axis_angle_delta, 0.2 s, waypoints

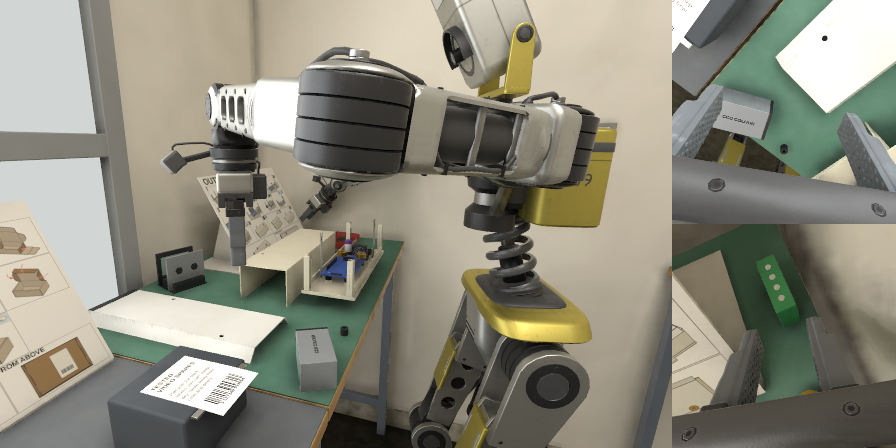R 510 -651 73, 65 -28 -71, -40 -92 0, 36. L 469 181 204, 0 0 -100, 34 -94 0, 92. Base. Camera 271 694 368, 9 -97 -23, -100 -9 2

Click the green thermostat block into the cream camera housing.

right position: 1.3 -0.6 -1.6; rotation: -0.12 0.02 0.99 0.3
left position: 0.0 0.0 0.0; rotation: 0.13 0.99 0.04 0.1
base: 0.0 0.0 0.0
